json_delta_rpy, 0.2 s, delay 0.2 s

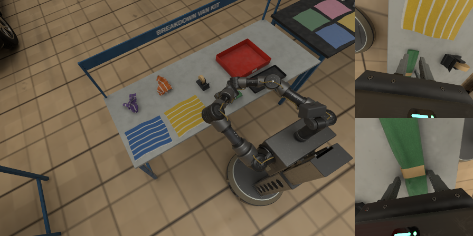R 612 6 18, 0 0 -100, -100 -1 0, 72. L 569 158 141, 26 0 -97, 97 1 26, 28. Base. Camera 15 696 1407, 43 -15 -89, -48 -87 -9

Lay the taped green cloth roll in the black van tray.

{"right": {"position": {"x": -0.2, "y": 1.5, "z": -0.4}}}
